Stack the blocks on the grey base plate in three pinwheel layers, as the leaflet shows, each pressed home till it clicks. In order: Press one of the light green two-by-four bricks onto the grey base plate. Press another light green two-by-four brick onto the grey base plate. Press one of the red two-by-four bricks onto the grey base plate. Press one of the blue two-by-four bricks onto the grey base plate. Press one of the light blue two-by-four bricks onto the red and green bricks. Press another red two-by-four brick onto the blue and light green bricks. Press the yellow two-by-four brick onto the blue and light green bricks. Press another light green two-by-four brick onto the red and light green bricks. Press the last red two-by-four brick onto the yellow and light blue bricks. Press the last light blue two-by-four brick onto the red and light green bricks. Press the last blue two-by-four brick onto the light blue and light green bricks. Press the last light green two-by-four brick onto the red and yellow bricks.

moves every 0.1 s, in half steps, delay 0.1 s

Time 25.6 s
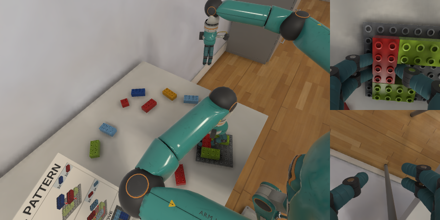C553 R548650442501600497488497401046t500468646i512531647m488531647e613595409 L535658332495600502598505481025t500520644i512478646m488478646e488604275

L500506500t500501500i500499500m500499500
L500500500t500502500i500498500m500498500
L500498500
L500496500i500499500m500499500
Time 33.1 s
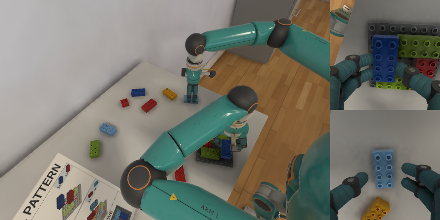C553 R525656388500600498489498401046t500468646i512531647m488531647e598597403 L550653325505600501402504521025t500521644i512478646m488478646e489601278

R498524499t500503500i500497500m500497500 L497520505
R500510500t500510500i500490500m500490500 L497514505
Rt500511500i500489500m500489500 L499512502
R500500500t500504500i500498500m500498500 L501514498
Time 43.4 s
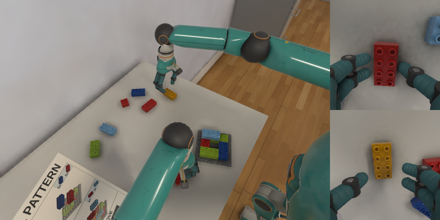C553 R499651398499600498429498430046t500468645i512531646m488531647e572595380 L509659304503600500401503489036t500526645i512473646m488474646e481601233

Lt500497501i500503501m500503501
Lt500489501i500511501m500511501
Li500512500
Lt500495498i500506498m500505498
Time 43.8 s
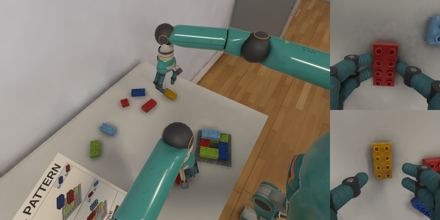C553 R499651398499600498429498430046t500468645i512531646m488531647e572595380 L509659304503600500401503489028t500523646i512477647m488477647e481600233

Lt500486493i500511495m500511495
R500500500 Lt500477489i500517493m500517493
Lt500476489i500517493
Li500518494m500517494
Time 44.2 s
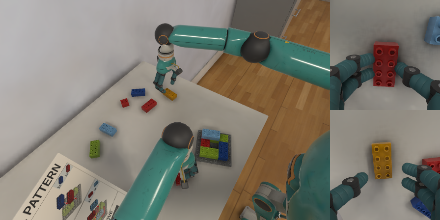C553 R499651398499600498429498430046t500468645i512531646m488531647e572595380 L509659304503600500401503489026t500522645i512479646m488479646e481600233

Li500518493m500518493
hold
hold
L500486500
L500472500
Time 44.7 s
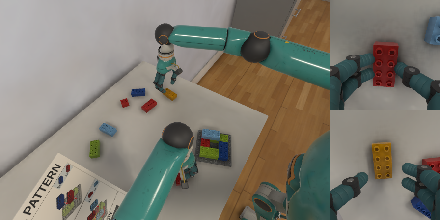C553 R499651398499600498429498430046t500468645i512531646m488531647e572595380 L509658304503600500401503489025t500521645i512479646m488479646e481600233

L502454501500502500500
L505442503500508500500
L518440509500526500500
L530448516498546499500
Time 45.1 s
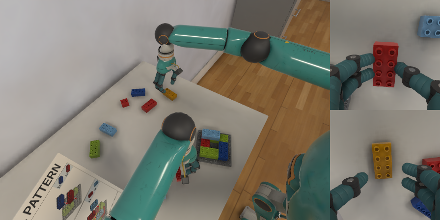C553 R499651398499600498429498430046t500468645i512531646m488531647e572595380 L510648304502600501400502494025t500521645i512479646m488479646e481596234

L543468522498566499500
L553488528499582497500
L557498529499588497500e504506570
L557500529500588500500e508504572
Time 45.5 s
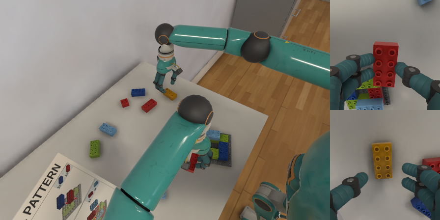C553 R499651398499600498429498430046t500468645i512531646m488531647e572595380 L520642309503600498411503546025t500521645i512479646m488479646e481595244

L559500530500590500500e510508573
L559500530498590499500e513512574
L557500529498590499500e516500569
L558502528500588500500e521480565
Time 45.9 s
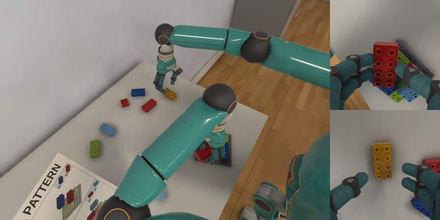C553 R499651398499600498429498430046t500468645i512531646m488531647e572595380 L533642316501600496459504591025t500521645i512479646m488479646e483596260

L551508524500578500500e519486555
L541512521501566498500
L527512514501544498500
L514510507500522500500
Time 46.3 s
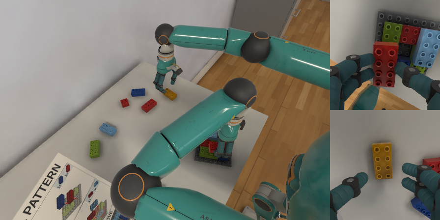C553 R499651398499600498429498430046t500468645i512531646m488531647e572595380 L543644321498600496513504599025t500521645i512479646m488479646e487595273

hold
hold
hold
R502512501 L499506497501502498500
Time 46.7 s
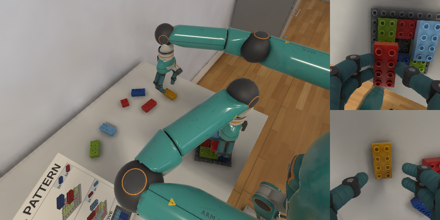C553 R499651398499600498429498430046t500468645i512531646m488531647e572595380 L544645321498600496519504598025t500521645i512479646m488479646e488596275

R502524501 L499512497
R501534503501500503500 L500518500
R501536503t500504500i500496500m500496499 L500522500
R504532502t500505499m500495499 L500524500
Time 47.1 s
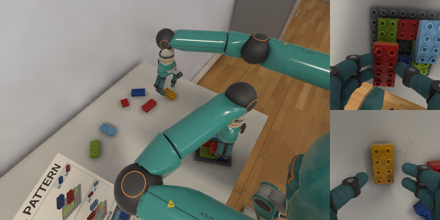C553 R500657398498600498429498429046t500468645i512531646m488531647e573598381 L544648321499600497520504598025t500521645i512479646m488479646e488597275

R500520500t500502500i500498500m500497500 L500520500
R500510500t500509500i500491500m500490500 L500514500
Rt500510501i500489501m500489501 L501512498
Rt500511500i500489500m500489500 L500514500
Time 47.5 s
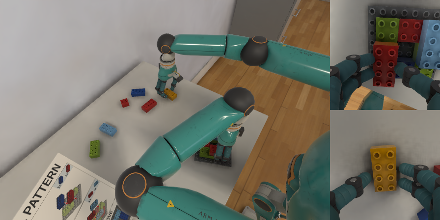C553 R500661398498600498429497429033t500475645i512525646m488524647e573600382 L544652321499600497520504598025t500521645i512479646m488479646e488600274

Rt500506498i500496498m500495498 L498518499
Rt500515493i500489495m500488495 L498524499
Rt500524489i500483493m500482492 L499528497497500501500
Rt500523489 L499530497
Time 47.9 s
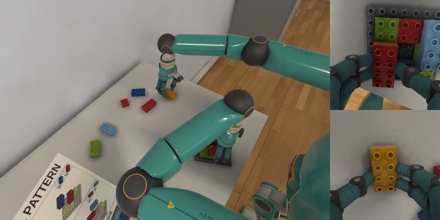C553 R500660398498600498429497429026t500478645i512521646m488521647e573600382 L544653321498600497520503598025t500520644i512478646m488478645e488601274

Rt500525489i500481493m500480492 L499530497
L497532496
Rt500524490 L497530496
hold
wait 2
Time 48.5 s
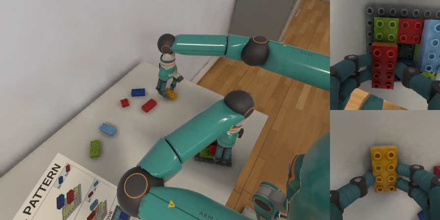C553 R500660398498600498429497429025t500479645i512521646m488521646e573600382 L544654321498600497520503598025t500520643i512477645m488477645e488602275

hold
R496500503
hold
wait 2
L499520497496500500500t500489497i500510498m500510498
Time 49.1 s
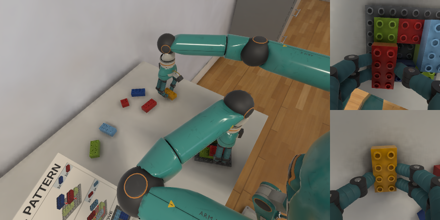C553 R500660399498600498429497429025t500479645i512521646m488521646e573600382 L544654321498600497520503598025t500520643i512477645m488477645e488602275

L498510499t500501500i500501500m500501500
L500506500t500501500i500499500m500499500
L500502500t500501500m500499500
R500488500 L500500500
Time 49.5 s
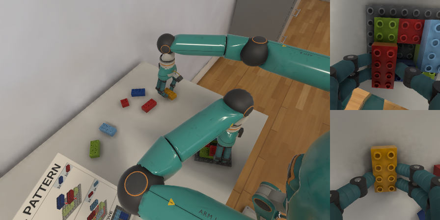C553 R500660399498600498429497429025t500479645i512521646m488521646e573600382 L544654321498600495520505598029t500521643i512475646m488476646e488602275

R500472500500498500500 L500498500
R502452496500496500500 L500490500
R507440490500492500500 L499476502
R521440473500476500500e527464530 L496458500m500501500
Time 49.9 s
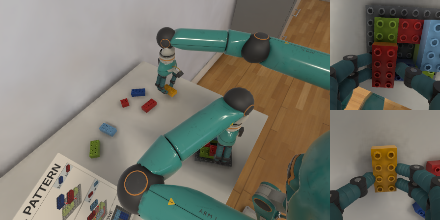C553 R500653398498600498431497428025t500479645i512521646m488521646e573597382 L544652321498600495520505598030t500522644i512475646m488475646e488601276

R536450451500456500500e542468544 L488448496t500503500i500497500m500497500
R551468432500438500500 L469452486t500507501i500495501m500495501
R560488419498426499500 L447462477t500508502i500494501
R567498411498418499500 L419476465t500507502m500496501
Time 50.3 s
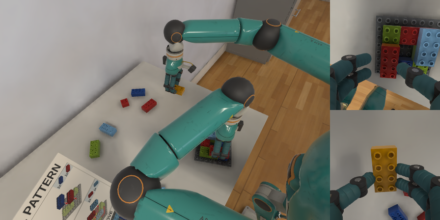C553 R509644386498600498461497408025t500479645i512521646m488521646e582591391 L539642319498600495520505598037t500526644i512472646m488472646e487595272

R569500405498414499500 L398492454t500504501
R570502403499412497500e527500518 L387500448e475494379
R570502403497410496500e515498510 L385502447500500500500t500501500e486492383
R571502402497410496500e507500504 L394506452e494492398
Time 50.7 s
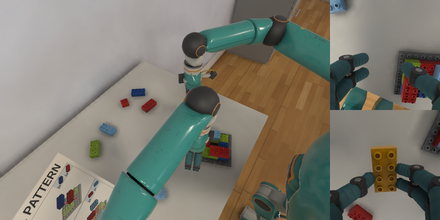C553 R523643366501600498524498403025t500479645i512521646m488521646e590592397 L517640309498600496520505598044t500531645i512470646m488470647e481593251

R571502402496412498500e498504499 L409512458
R568502403498412499500e488502492 L438514472
R567504404499412497500 L467512485
R564508411499420497500 L487506495
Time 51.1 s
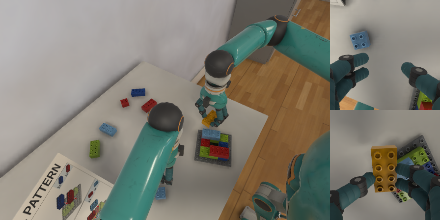C553 R539644344503600498579497439025t500479645i512521646m488521646e590592398 L500642302498600496520505598045t500532645i512470646m488470647e481593233

R555514425499432497500
R536514449499454497500
R519512472499476497500
R507508490498490499500
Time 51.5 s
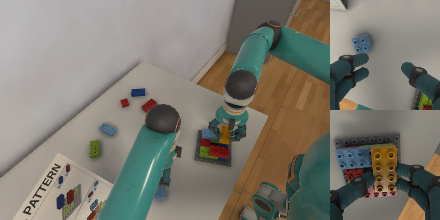C553 R549646330505600500598495479025t500479645i512521646m488521646e585594394 L499643301498600495520505598045t500532645i512470646m488470647e481593232

hold
R500500500
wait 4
R501500498
hold
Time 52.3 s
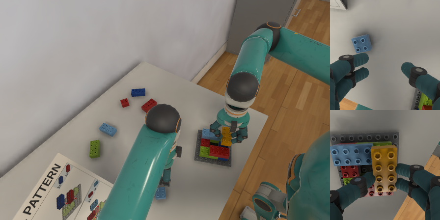C553 R550647329505600500598495481025t500479645i512521646m488521646e584595393 L499643301498600495520505598045t500532645i512470646m488470647e481593232

hold
hold
R502506501
R503512504497502501500
R503518504
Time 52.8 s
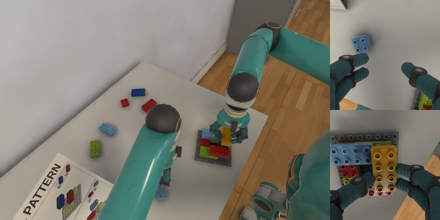C553 R550647329505600500598495481025t500479645i512521646m488521646e584595393 L499643301498600495520505598045t500532645i512470646m488470647e481593232

R500520500
R496520498
R495518497
R496516498
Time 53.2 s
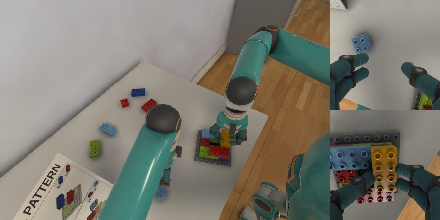C553 R550651329505600498598495480025t500479645i512521646m488521646e585598394 L499643301498600495520505598045t500532645i512470646m488470647e481593232

R500514500
R502514501
R503518504
R503524504499500497500
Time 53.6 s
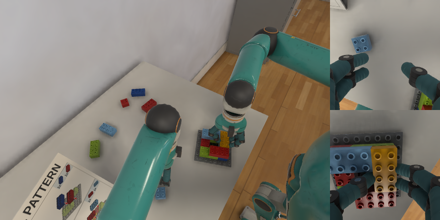C553 R549654329504600498598495480025t500479645i512521646m488521646e585600394 L499643301498600495520505598045t500532645i512470646m488470647e481593232

R502528505
R502530505500500496500
R502532505
R504532505
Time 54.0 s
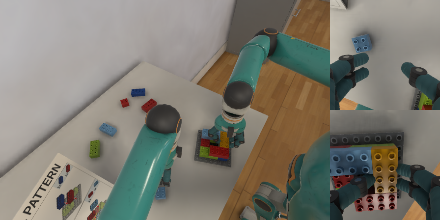C553 R549655329505600498598495481025t500479644i512522645m488521646e585601394 L499643301498600495520505598045t500532645i512470646m488470647e481593232

R504532505
hold
hold
R504520502t500517494i500485496m500484496
R502510501t500506498i500495499m500494499 L497500501
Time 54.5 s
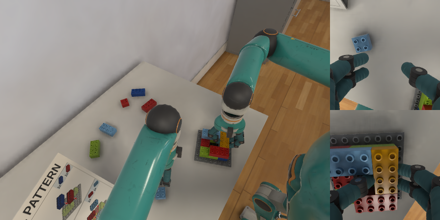C553 R549655329505600498598494481025t500480644i512522645m488522645e585601394 L499643301498600495520505598045t500532645i512470646m488470647e481593232

R501506498t500499500i500501500m500501500
R501502498t500498500i500502500m500502500e498492499
R501500498
R500498500
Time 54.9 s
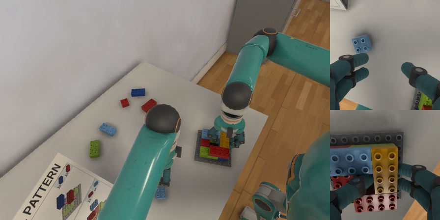C553 R549655329506600498598493480030t500477644i512524646m488524646e584600393 L499643301498600495520505598045t500532645i512470646m488470647e481593232

R500492500
R500482500t500496500i500504500m500504500
R500472500t500492500i500506500m500506500
R500468500t500492501i500505501
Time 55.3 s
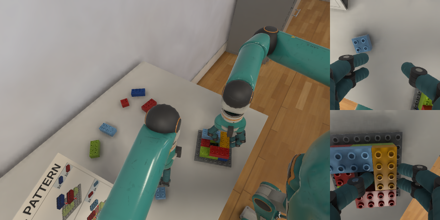C553 R549652329506600498598493480034t500475644i512526646m488526646e584599393 L499643301498600495520505598045t500532645i512470646m488470647e481593232

R500480500t500495501
R500494500i500502501m500502501
Ri500501500
hold
R500498500
R500490500e499504497 L500490500e500504500
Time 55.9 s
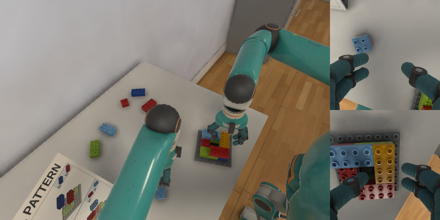C553 R549649329506600498598493480045t500468645i512531647m488531647e584596393 L499643301498600495520505598045t500532645i512470646m488470647e481593232

R500474500e500502496 L500472500e501500503
R500458500502500501500e501492494 L500456500502500501500e503490504
R499450502e502480492 L500450500e504480505
R498452499e504472493 L500452500e504474505
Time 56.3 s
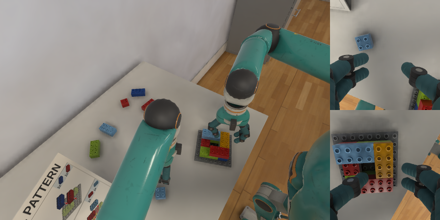C553 R549643329506600499598494480045t500468645i512531647m488531647e584595392 L499637301498600496520504598045t500532645i512470646m488470647e482592232

R500460500e505472494 L500460500e505472503
R500464500e507472495 L500464500e506472501
R500466500e510470494 L499464502e507470499
R500462500e511466492 L500462500e510466498
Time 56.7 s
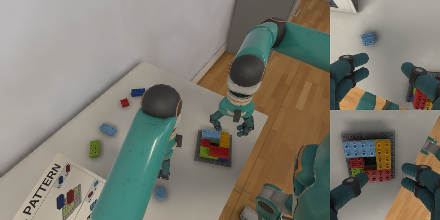C553 R549633329506600499598494480045t500468645i512531647m488531647e585589391 L499627301498600496520504598045t500532645i512470646m488470647e483586233

R500464500e514468491 L503464499e510466498
R500476500e516474490 L500476500e513470497
R501494498498500499500e513494493 L500496500498500499500e509490500
R501504498e504508497 L500506500
